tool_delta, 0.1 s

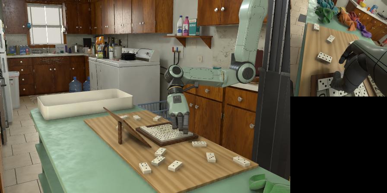R 166 391 1042, 13 99 0, -8 1 -100, 16, tips 22 31 129, 23 81 131, 7 52 89, -13 48 80. Camera 446, 0 22 98, 100 0 0

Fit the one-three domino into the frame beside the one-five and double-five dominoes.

R508512500498500518501t500500500i500499500m500500499r500500500
